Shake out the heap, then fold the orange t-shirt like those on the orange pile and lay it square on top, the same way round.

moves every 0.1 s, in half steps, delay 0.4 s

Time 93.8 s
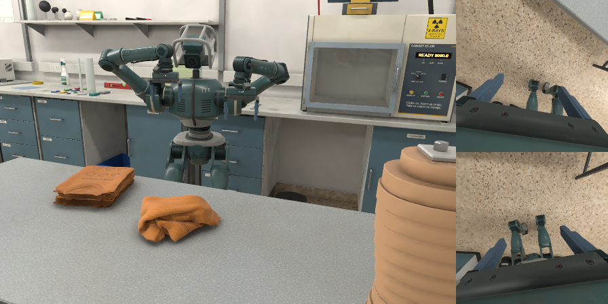C516 R430560641500600501400500505110e361517668 L513570598500600501400500505110e558527656

hold
B501501500
B503503499
B507506497
B510510496
B514513494
B517516493
B520519492
B522522491
B525525490
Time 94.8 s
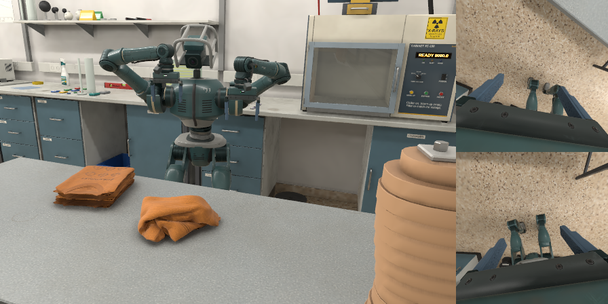C516 R431560638500600500400500506110e363517666 L514570595500600501400500506110e560527653

B528527489
B531530488
B534532486
B536534485
B537535485
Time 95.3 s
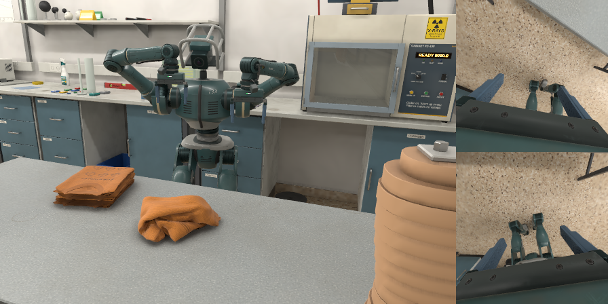C516 R438560628500600500400500509110e371517657 L520570582500600501400500509110e567527639

B538536485
B540538484
B541539484
B542540483
B542540483
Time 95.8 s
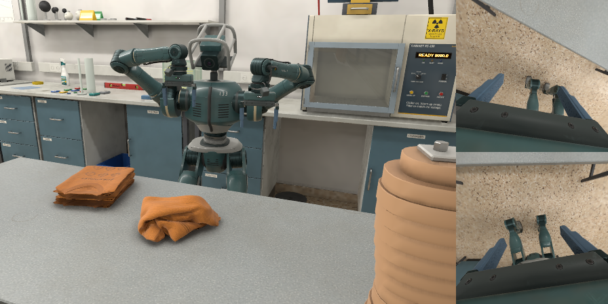C516 R449560610500600501401500514110e383517643 L529570560500600501401500514110e578527614

B542540483
B542540483
B542539483
B541539484
B540538484
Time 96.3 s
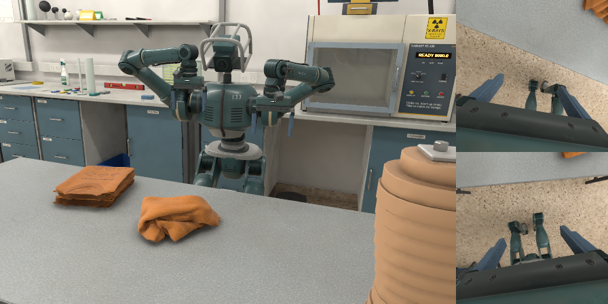C516 R461560588500600500402500520110e397517625 L538570533500600501402500520110e591527584

B539537484
B538536485
B536534486
B534532486
B532530487
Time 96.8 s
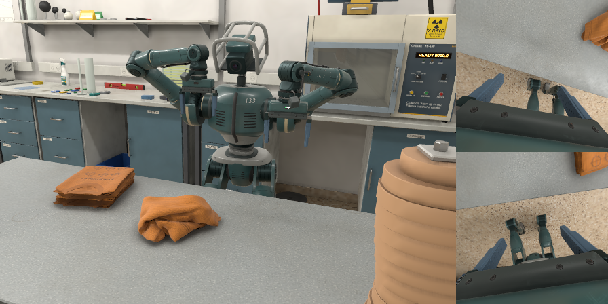C516 R472560565500600500403500526110e410517605 L545570505500600501403500526110e601527553

B529528488
B526526490
B524523491
B521520492
B518517492
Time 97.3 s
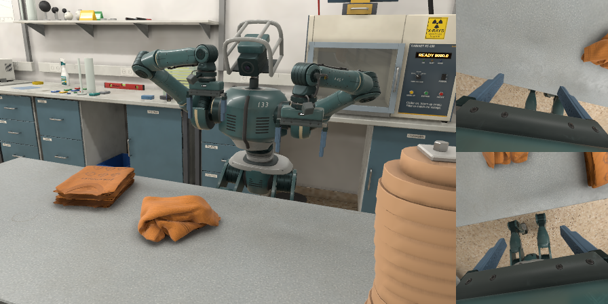C516 R480560544500600500405500531110e421517588 L550570481501600501405500531110e608527526

B514514494
B511511495
B508508497
B505505498
hold
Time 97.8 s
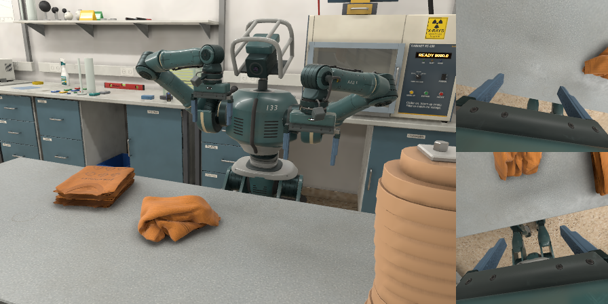C516 R485560531500600501406500534110e427517577 L552570466501600501406500534110e612527509

hold
hold
hold
hold
R493502503500496500500 L486506504500506500500
